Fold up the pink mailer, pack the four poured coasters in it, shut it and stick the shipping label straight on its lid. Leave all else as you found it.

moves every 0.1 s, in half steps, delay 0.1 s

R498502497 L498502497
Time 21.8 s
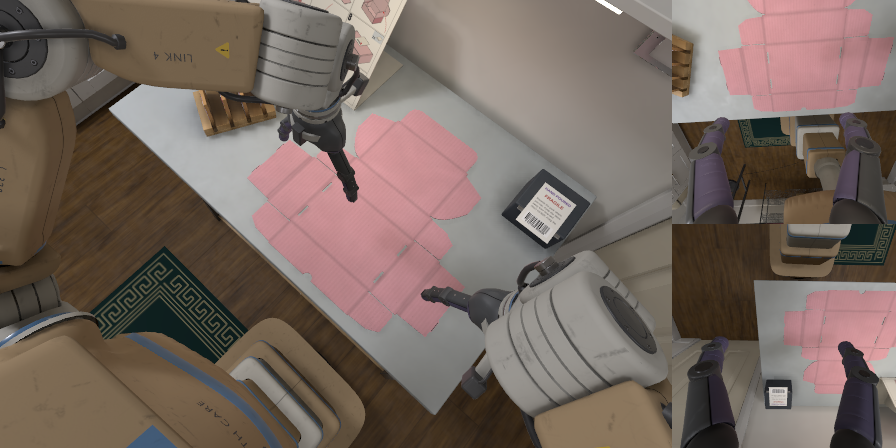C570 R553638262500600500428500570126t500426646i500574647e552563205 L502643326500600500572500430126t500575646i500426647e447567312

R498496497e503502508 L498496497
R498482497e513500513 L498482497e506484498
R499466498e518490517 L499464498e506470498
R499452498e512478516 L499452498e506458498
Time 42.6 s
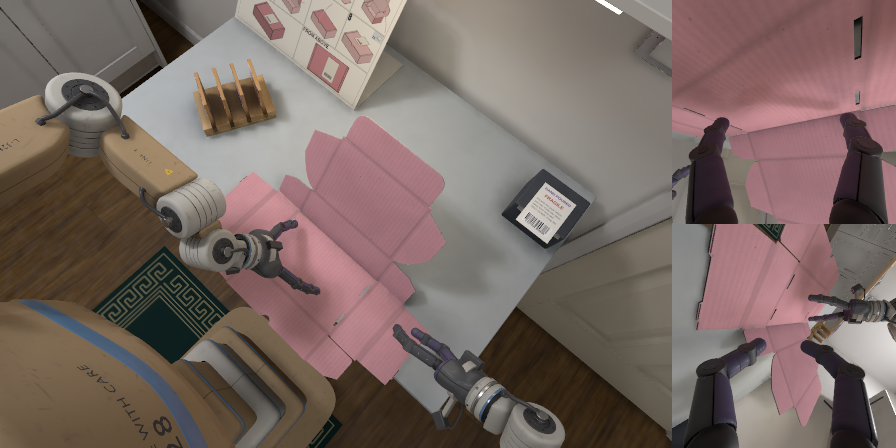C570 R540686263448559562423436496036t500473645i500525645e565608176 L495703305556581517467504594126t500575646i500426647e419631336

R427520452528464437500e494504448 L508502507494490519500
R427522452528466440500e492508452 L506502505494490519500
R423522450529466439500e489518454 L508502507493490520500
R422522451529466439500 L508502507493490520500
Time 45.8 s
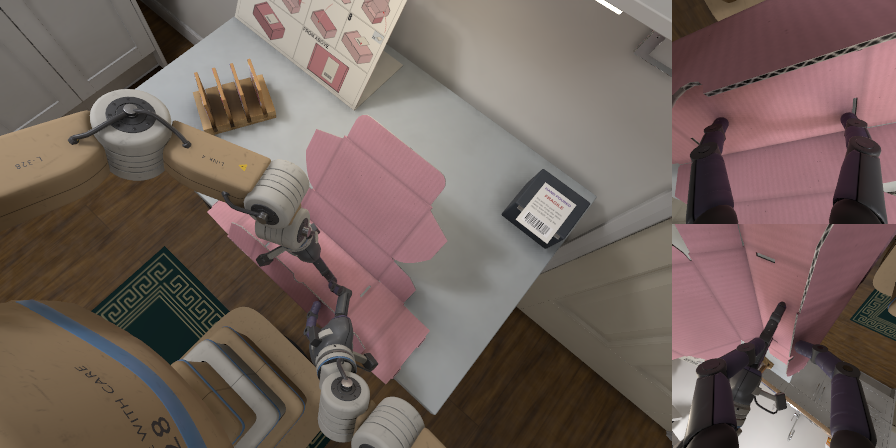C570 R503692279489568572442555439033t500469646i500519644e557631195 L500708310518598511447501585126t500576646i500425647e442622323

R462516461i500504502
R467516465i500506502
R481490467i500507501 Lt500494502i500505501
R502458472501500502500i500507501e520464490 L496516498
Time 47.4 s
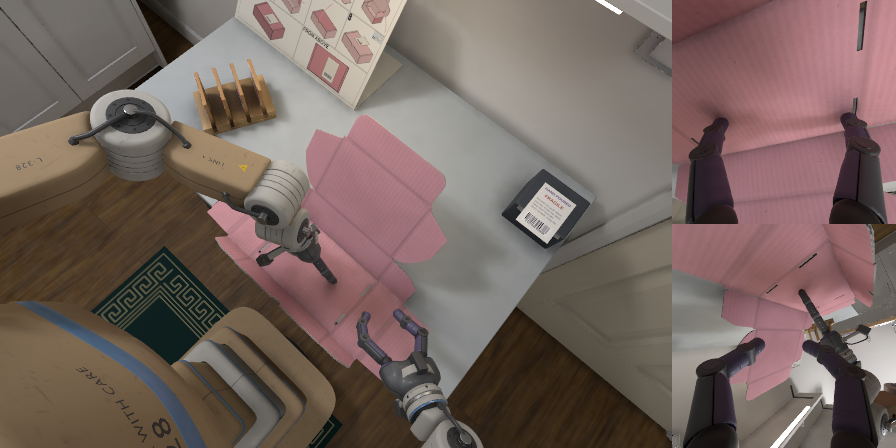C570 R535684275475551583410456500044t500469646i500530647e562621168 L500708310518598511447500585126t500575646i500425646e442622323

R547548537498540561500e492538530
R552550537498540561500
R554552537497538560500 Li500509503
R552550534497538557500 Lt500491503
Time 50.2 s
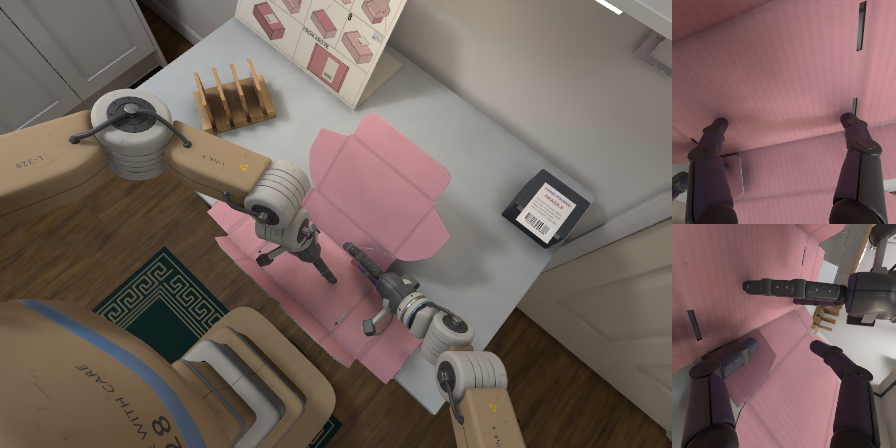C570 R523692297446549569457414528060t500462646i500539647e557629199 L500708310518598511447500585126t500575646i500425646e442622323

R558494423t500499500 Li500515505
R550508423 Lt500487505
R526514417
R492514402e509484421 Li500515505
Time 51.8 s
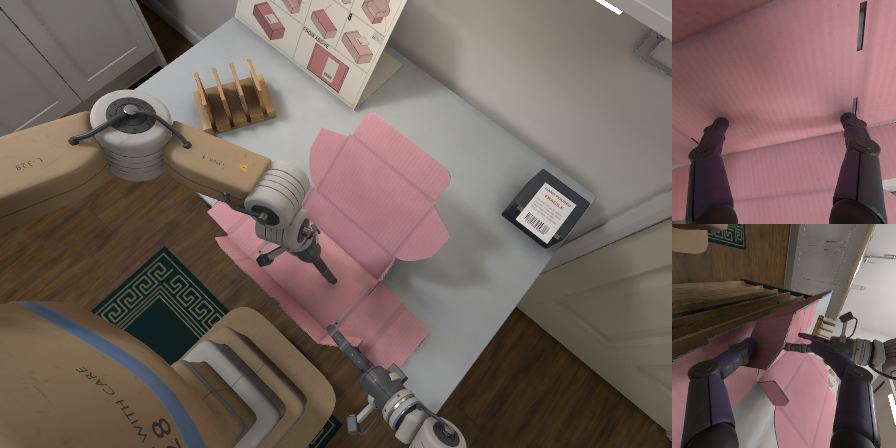C570 R513693269446549568457414528062t500460646i500539647e560627174 L500708310518598511447500585126t500575646i500425646e442622323

R462488567
R445502550
R435510533
R438518513
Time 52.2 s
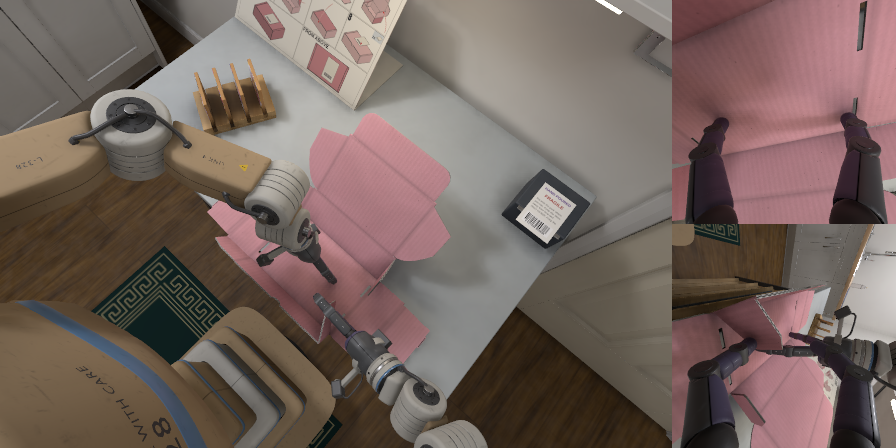C570 R502693279446549568457414528062t500460646i500539647e559631184 L500708310518598511447500585126t500575646i500425646e442622323

R446520500t500501500
R468514496 Li500518505
R492504496501498494500t500501500
R527492490509488471500
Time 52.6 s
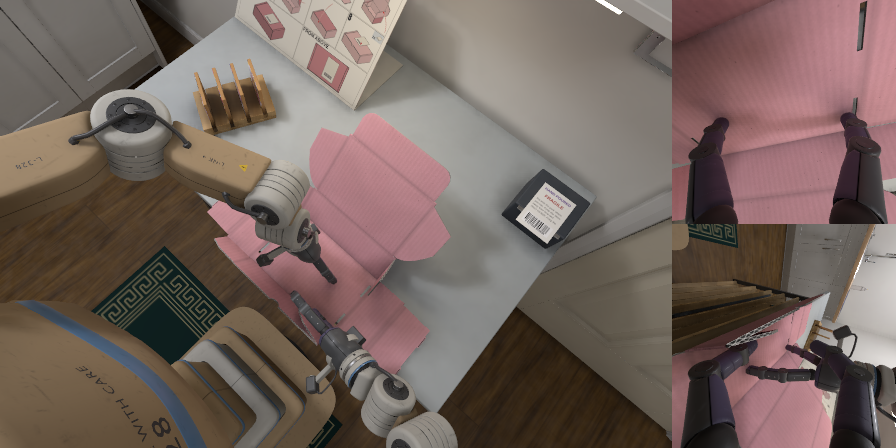C570 R497695279446550568456415527061t500461646i500539647e557635186 L500708310518598511447501585126t500575646i500426646e442622323

R556486479518478447500e527446483
R569492455523474433500
R564506431522472432500
R560516416522472432500t500499500
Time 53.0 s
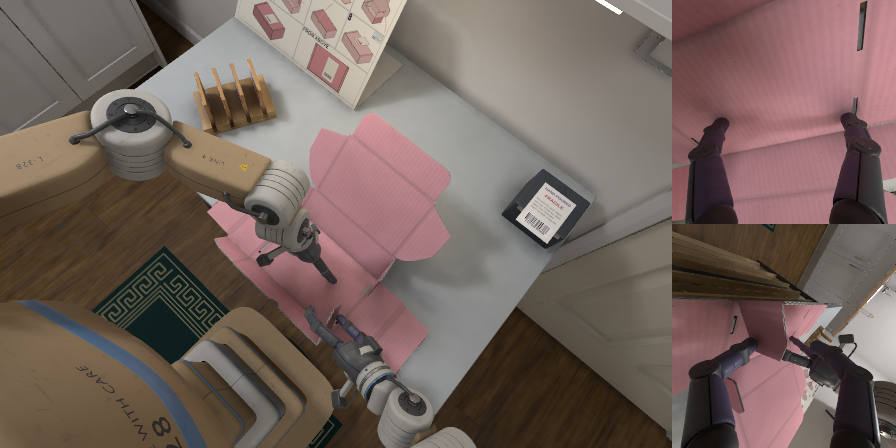C570 R510694270458560568421439506061t500461646i500539647e561625178 L500708310518598511447501585126t500575646i500426646e442622323

R558522410524472431500
R544530408525472432500
R525538402524470431500
R507544398524470431500
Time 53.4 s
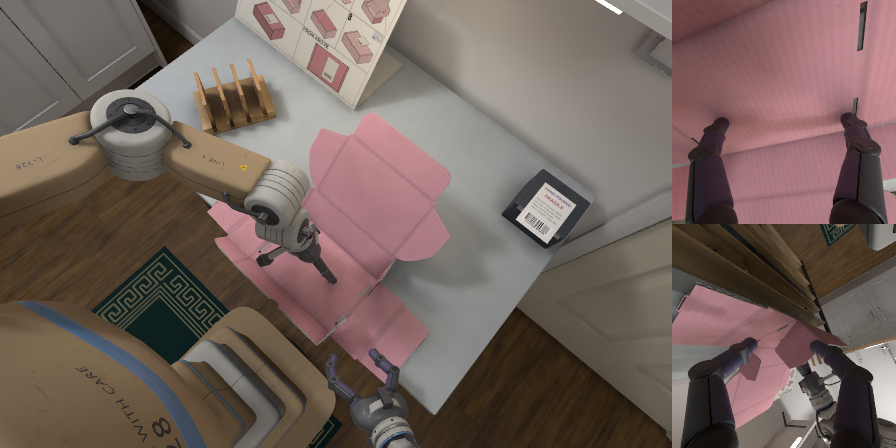C570 R521701248477565573403491477062t500460646i500539647e559623159 L500708310518598511447501585126t500576646i500426646e442622323

R498544402522474435500
R498530437514484458500 Li500518506
R498512477
R499504498502498496500
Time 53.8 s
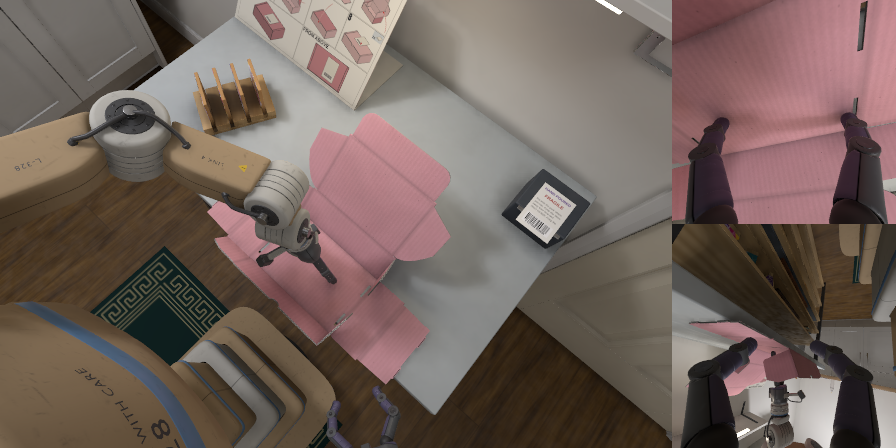C570 R521705237486563576407517468062t500460646i500539647e554624149 L500708310518598511447501585126t500575646i500426647e441622323

hold
Li500518505
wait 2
R497502502
R498502504 Lt500486505
hold
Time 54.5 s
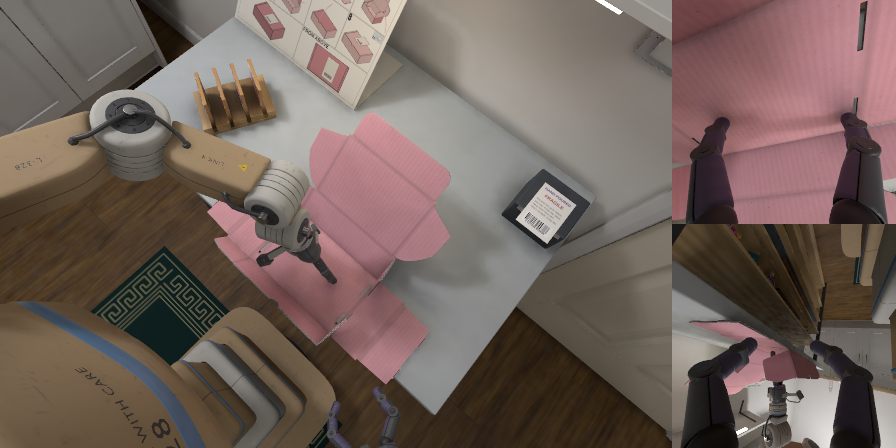C570 R521706237486563576407518468062t500460646i500539647e554625149 L500708310518598511447501585126t500576646i500426647e442622323

R498500501
hold
hold
R500540500t500505500i500495500e503518520
R504576499e499540536
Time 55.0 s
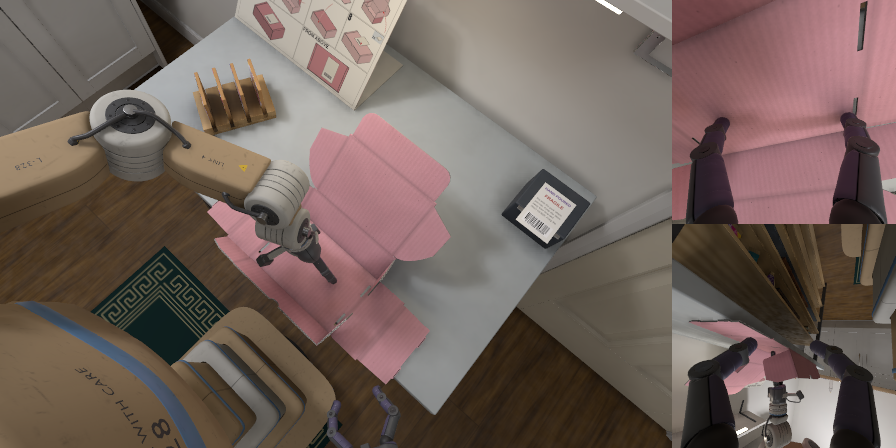C570 R521708237486563576407518468061t500461646i500538647e554626151 L500708310518598511447501585126t500575646i500426647e442622323

R512574509t500505500i500495500
R520552520t500505500i500495500
R529528533t500501500i500498500 Li500518504
R530508538t500508499i500489498
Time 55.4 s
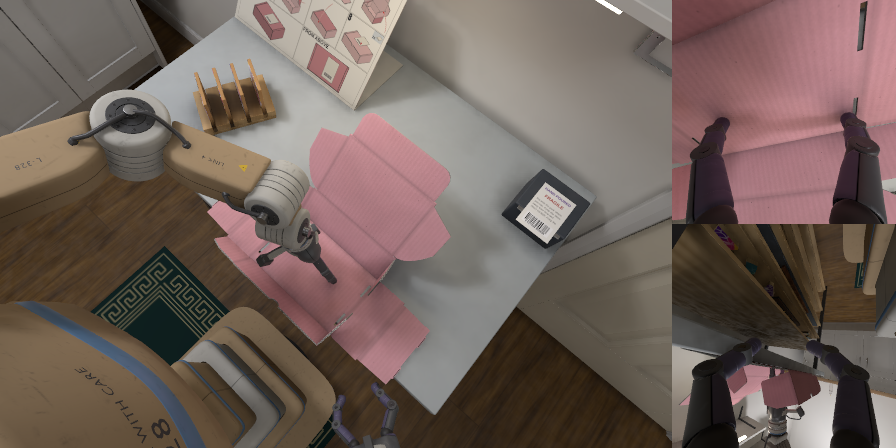C570 R524719240486563577407518468050t500467646i500533647e554633158 L500708310518598511447501585126t500575646i500426647e442622323

R518472529501492492500t500502500i500497500 Lt500487504i500517504
R505440516503480483500t500508499i500489498
R502426516501462482500t500499500i500502501
R507428522498448484500 Li500518505
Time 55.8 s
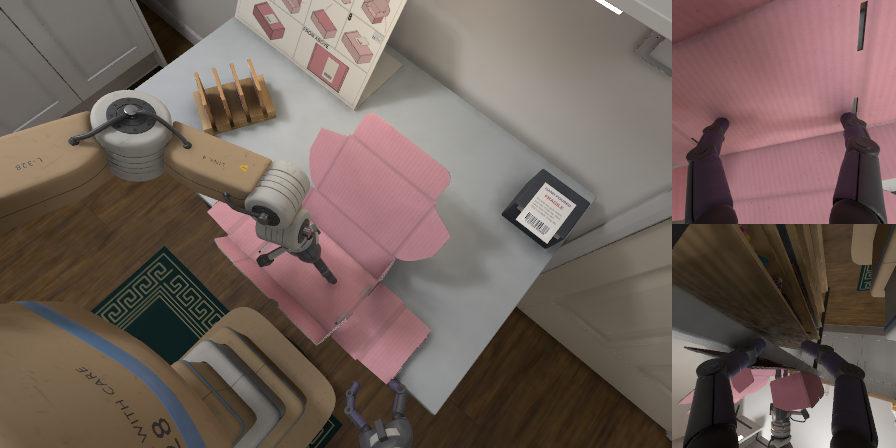C570 R528712245483563576412525459037t500472646i500526646e557625158 L500708310518598511447500585126t500576646i500426646e442622323

R519438533496446488500t500496501i500505501
R528444544495450494500t500497501 Li500517506
R530450555492464499500t500497501e526458563
R528456559491480504500e521468566
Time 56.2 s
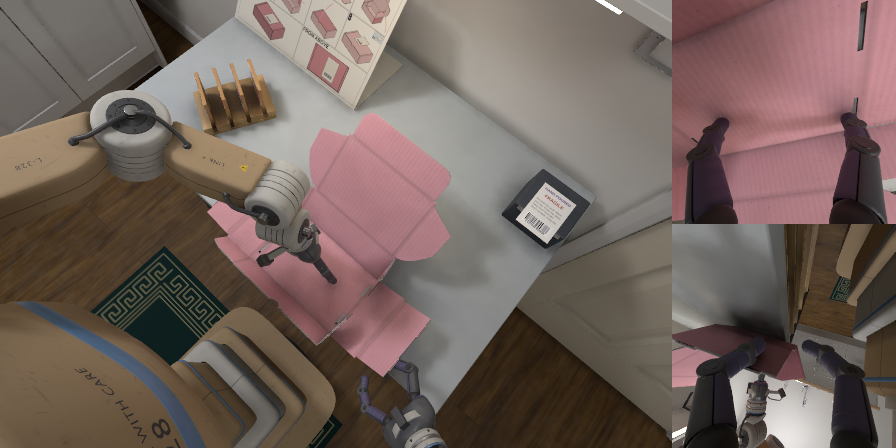C570 R532699252462566565434530431043t500469646i500529647e563616166 L500708310518598511447500585126t500575646i500426646e442622323

R520468547483502515500e513478552
R512474536476522528500t500499500e508484538
R506480525469536535500
R501482519467542539500
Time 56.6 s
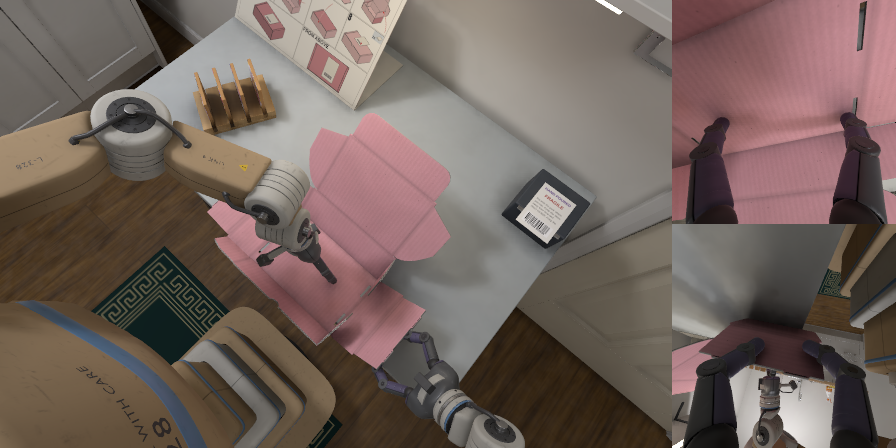C570 R536692261456569558427510432044t500469646i500530647e565612174 L500708310518598511447501585126t500575646i500426647e442622323

R497484517465546540500t500500499
R495486516467546539500t500501500
R493490518468550538500 Li500518505
R491492519470552540500t500501500
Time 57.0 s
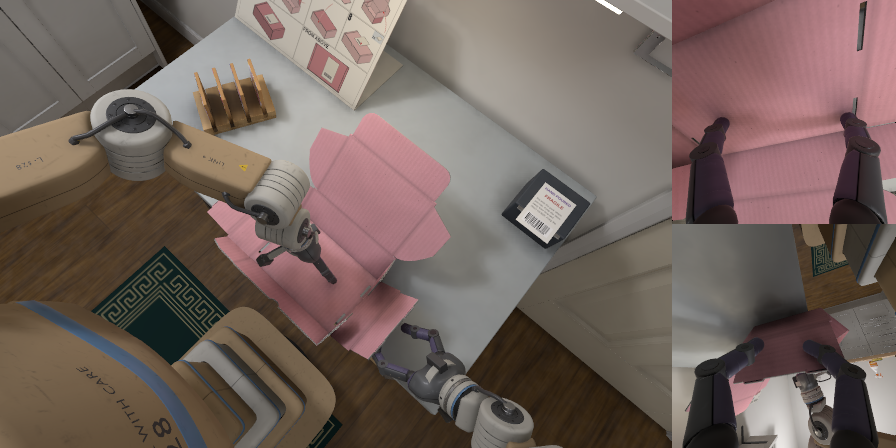C570 R536689265455570556412473462045t500469646i500530647e565613176 L500708310518598511447501585126t500575646i500426647e442622323

R487494519471552538500
R482494523471552538500
R477494527471552538500
R472496530473550537500 Li500517505
